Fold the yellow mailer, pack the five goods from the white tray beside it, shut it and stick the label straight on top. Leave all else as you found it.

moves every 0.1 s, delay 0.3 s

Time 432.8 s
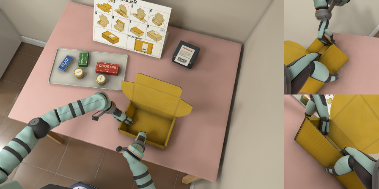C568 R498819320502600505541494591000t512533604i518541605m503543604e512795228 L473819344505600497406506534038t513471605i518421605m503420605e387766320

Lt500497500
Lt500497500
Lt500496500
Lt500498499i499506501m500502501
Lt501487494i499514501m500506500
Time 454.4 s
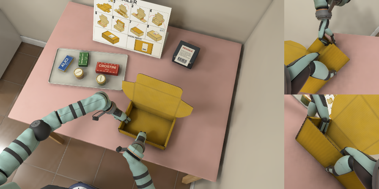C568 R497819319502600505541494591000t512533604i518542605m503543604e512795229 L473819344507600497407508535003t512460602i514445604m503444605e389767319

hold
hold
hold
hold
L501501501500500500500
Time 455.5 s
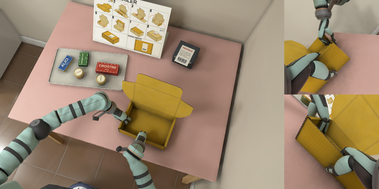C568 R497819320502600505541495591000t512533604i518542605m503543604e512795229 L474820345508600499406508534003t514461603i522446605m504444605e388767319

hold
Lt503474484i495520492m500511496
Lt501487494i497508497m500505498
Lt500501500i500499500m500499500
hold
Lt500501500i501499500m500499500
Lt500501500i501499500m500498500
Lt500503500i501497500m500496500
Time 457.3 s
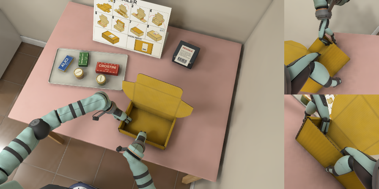C568 R497819320502600505541495591000t512533604i518542605m503543604e512795229 L474819345508600499406508534035t513484605i518436605m503436605e388767319

L499498500499500503500
L498494499
L498486499500501502500
L498477500
L499472500
L500471500
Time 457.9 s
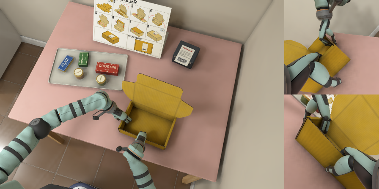C568 R498819320502600505541495591000t512533604i518542605m503543604e512795229 L473818344505600498406505534035t513484605i518437605m503436605e388766320

L500472500
L500471500
L500472499
L500474500
L500482500
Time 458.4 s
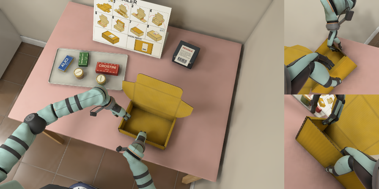C568 R497819320502600505541495591000t512533604i518542605m503543604e512795229 L473802345504600498406505535035t513484605i518437605m503436605e386760323

L500492500
hold
hold
hold
hold
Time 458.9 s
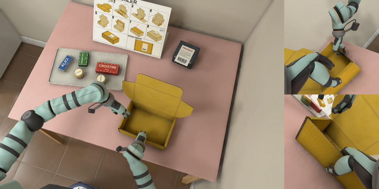C568 R497819320502600505541495591000t512533604i518542605m503543604e512795229 L473793345504600498406505535035t513484605i518437605m503436605e385754325

hold
L500500500
hold
L500500500
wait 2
R500501499
R500495498
R498493493 L500499499
R495493487
R493495484
R493497484
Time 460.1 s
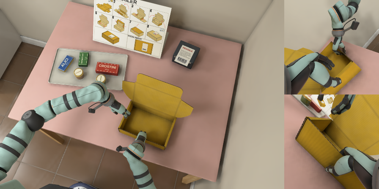C568 R498819320502600504541496591000t512533604i518542605m503543604e513795229 L473794345504600498406505535035t513484605i518437605m503436605e385755325

R494500485
R494502488
R496504492
R498506496
R499504499
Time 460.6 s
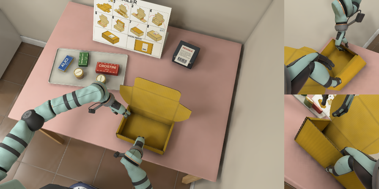C568 R495817312502600504541495591000t512533604i518542605m503543605e513797223 L473794345504600498406505535035t513484605i518437605m503436605e385754325

hold
R499502499
hold
R500499500
hold
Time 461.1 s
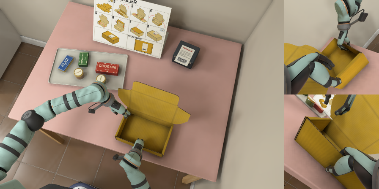C568 R494819310502600504541495591000t512533604i518542605m503543605e512798221 L473794345504600498406505535035t513484605i518437605m503436605e385754325

hold
R499499499
R499498499
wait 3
Rt505534480i497477486
Rt502518493i499488495m501494497
Rt500499500i499500500m500500501
Ri500501500m500501500
Rt500499500i500502500m500502500
Rt500499499i500502499m500502499
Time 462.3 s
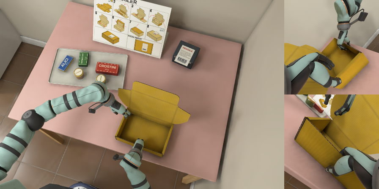C568 R494819310502600504541495591000t512533604i518542605m503543605e512798221 L473794345504600498406505535035t513484605i518437605m503436605e385754325

Rt500498499i500503499m500503499
Rt500492499i500510500m500509500
Rt501488500i500515501m500514501
Rt501487501i500516501m500514501
Ri500510500
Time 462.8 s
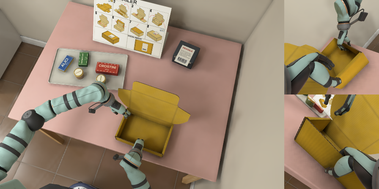C568 R494819310502600504541496591003t512530604i517545605m503546604e512798221 L473794345504600498406505535035t513484605i518437605m503436605e385755325

Rt500496500m500505500
hold
hold
hold
hold
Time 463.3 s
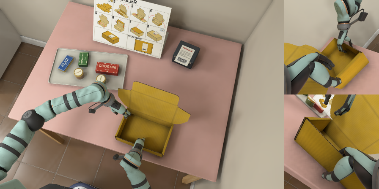C568 R494819310502600504541496591034t513516605i517562606m503562605e512798221 L473794345504600498406505535035t513484605i518437605m503436605e385755325

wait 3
R499492500
R499483499
R498475499
R499470500
R499468500
R499468500
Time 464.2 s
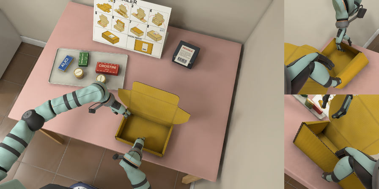C568 R494815310502600504541495591034t513516604i517563605m503563605e513797222 L473794345504600498406505535035t513484605i518437605m503436605e385755325

R506468495500498500500
R516470487500496500500
R525474480501494499500
R532479474502492499500
R536482471503491500500
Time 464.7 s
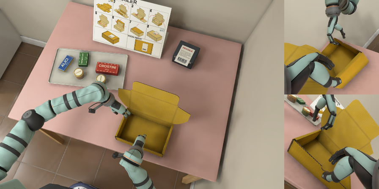C568 R496798309502600505539495592035t513516604i517563605m503563605e515793228 L473794345504600498407505535035t513484605i518437605m503436605e385755325

R537483471503491500500
R537483472502491499500e509492464
R536483473502491499500e505494468
R532484475502492499500e503495473
R527487478502494499500e502496480
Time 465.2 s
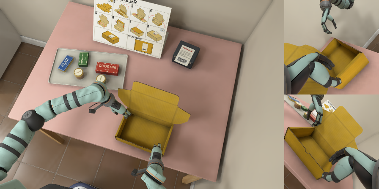C568 R515788295501600510523490597035t513516604i517563605m503563605e525786210 L473794345504600498406505535035t513484605i518437605m503436605e385755325

R517491486501496499500e501497489
R506495494
R500498499
hold
hold
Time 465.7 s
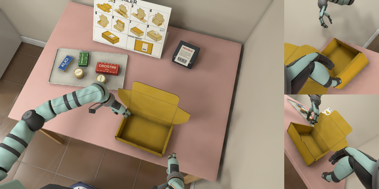C568 R529781284501599513511487598035t513516604i517563605m503563605e527784196 L473794345504600498406505535035t513484605i518437605m503436605e385755325

hold
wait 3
R505497491500499500500 L486497505500498500500t500503500i500497500m500497500
R513495483501497500500 L473496512500496500500t500509500i500491500m500492500
R519494476501496500500e496501484 L462495516500495501500t500514500i500486500m500487500
R524494472501496500500e496501483 L456496519500495502500t500517500i500484500m500484500
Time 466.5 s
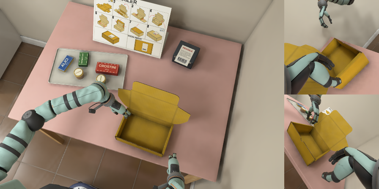C568 R530782284501599513512487598035t513516604i517563605m503563605e527783196 L473794345504600498406505535035t513484605i518437605m503436605e385755325

R526494471501496500500e496500483 L455495520500495502500t500514500i500487500m500487500
R526494471501496500500e497498485 L455495521500494502500
R522494475501497499500e498497488 L454495521501494502500
R517495480500498499500e499498492 L455496520500494502500
R509497488e500498497 L461496518500495501500
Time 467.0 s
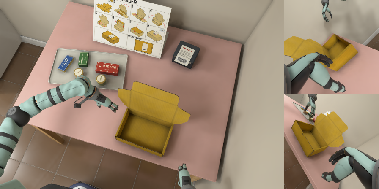C568 R541779272500599515505485599035t513516604i517563605m503563605e525784186 L454792354503600499404503526071t513502605i518418606m503419606e366755330

Re501499500 L469496514500496501500
R499498500500500500500 L482498507
R499498500 L494498502
L499498500
hold
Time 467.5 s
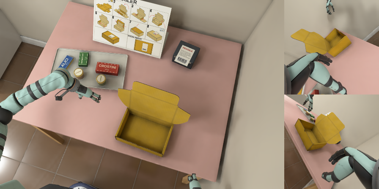C568 R549778263500599516501484599035t513516604i517563605m503563605e524783182 L432791364500600500401500516077t513506605i518415606m503416606e350753330

hold
hold
L498498499
L498497499
hold
hold
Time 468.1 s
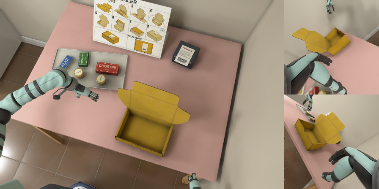C568 R549778263500599516501484599035t513516604i517563605m503563605e524783182 L431790365500600500401500516077t513506605i518415606m503416606e349753330

hold
B503502499
B513507495
B526514491
B538521487
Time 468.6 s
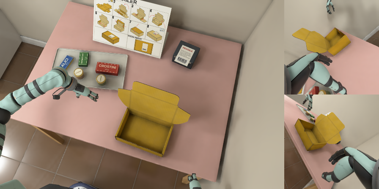C568 R549778263500599517501483599035t513516604i517563605m503563605e524783182 L431790365500600500401500516077t513506605i518415606m503416606e349753330

B546525484
B548527483
B547526484
B541522486
B531517489
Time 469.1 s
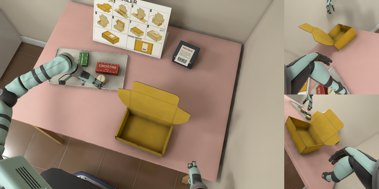C568 R549778278500599516506484599035t513516604i517563605m503563605e522783196 L436791385500600499402500520077t513506605i518415606m503416606e352753350

B518510494
hold
hold
hold
L500500500
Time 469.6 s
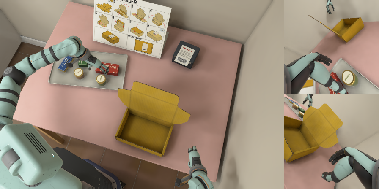C568 R550778292501599516510484598035t513516604i517563605m503563605e519783211 L442791403500600499403500524077t513506605i518415606m503416606e356753374

hold
hold
hold
hold
hold
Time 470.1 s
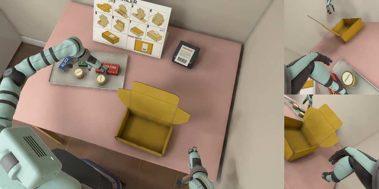C568 R551778291501599516510484598035t513516604i517563605m503563605e519783212 L442790402500600500403500524077t513506605i518415606m503416606e357753374

hold
L499512500
L499525499
L498531499
L498531499
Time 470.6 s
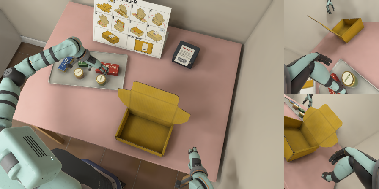C568 R551778290501599516510484598035t513516604i517563605m503563605e519783212 L442791401500600500403500524077t513506605i518415606m503416606e357753374

L498528499
L498524499
L499522499
L499520499
L499511499
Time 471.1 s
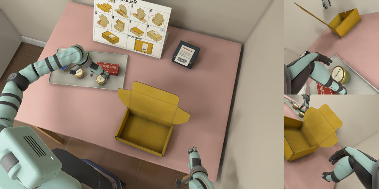C568 R551778290501599516510484598035t513516604i517563605m503563605e519783212 L441807401500600500403500524077t513506605i518415606m503416606e357761372

hold
hold
hold
Lt500495500i500505500m500505500
Lt500490500i500510500m500510500
Lt500490500i500511500m500511500
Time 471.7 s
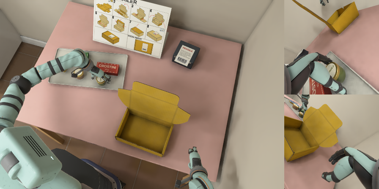C568 R551778290501599516510484598035t513516604i517563605m503563605e519783212 L441815401500600500403500524077t513506605i518415606m503416606e358766370

Lt500491499i500510499m500512499
Lt500491500i500510500m500512500
Lt500490500i500511500
Lt500489500i500510500m500497500
Lt500498499i500502499m500502499
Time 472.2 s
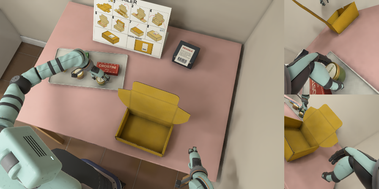C568 R551778290501599516510484598035t513516604i517563605m503563605e519783212 L442815401500600500403500524051t513493605i518429605m503430605e358766370

Lt501490499i500506499m500506499
Lt502482497i499512498m500509499
Lt502478496i499514497m500508498
Lt501477495i499515497m501509498
hold
hold
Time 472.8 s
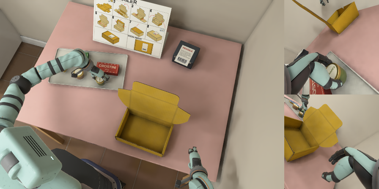C568 R551778290501599516510484598035t513516604i517563605m503563605e519783212 L441815401500600500403500524043t513490605i518435605m503434605e358766370

L499484499t501477496
L499469499
L499461496t501484498i500511499m500507499
L500459490t501483497i500512498
L501467475t501480497i499513498m500508498
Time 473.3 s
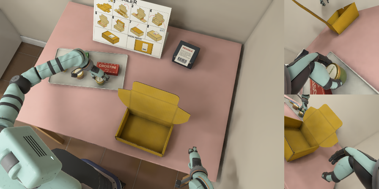C568 R551778290501599516510484598035t513516604i517563605m503563605e519783212 L442812401500600500403500524042t513489604i518435605m503434605e358765371

L503478459500501500500t501478496i499514497m500509498
L504487450t502477496i499515497
L504491446499501500500e492494500
L504493445499502499500e496495501
L504493445
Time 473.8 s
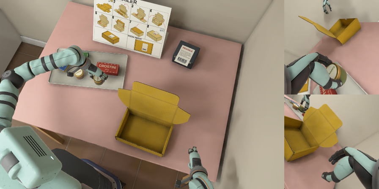C568 R551778290501599516510484598035t513516604i517563605m503563605e519783212 L443795391500600501403500525042t513489604i518435605m503434606e353756373

L507493445499501500500
L511493447499502500500
L518495449
L526496454499502500500
L535498460500503500500
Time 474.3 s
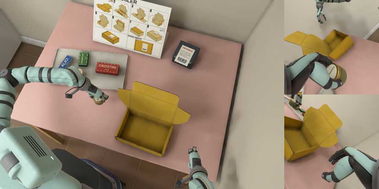C568 R551778290501599516510484598035t513516604i517563605m503563605e519783212 L446791362500600501404500526042t513489604i518435605m503435606e351754373

L541500466
L543500470500502499500
L544500471500503499500
L545500471500503499500
L544501473500502499500
